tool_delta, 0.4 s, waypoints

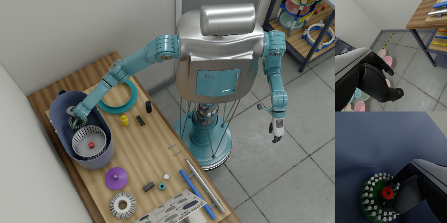R -534 1704 835, 4 100 -3, -76 5 65, 17, tips 12 23 124, 16 67 125, 7 44 65. L 502 1587 677, 0 100 0, -17 0 99, 22, tips 15 -21 124, 15 -72 125, 6 -43 74. Base. Camera 1775, -1 89 46, 100 2 0

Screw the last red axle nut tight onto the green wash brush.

R499500500500495406498t503504500i499501500m499500509 L500500500500500501500t500500500i500500500m500500500 B500500500
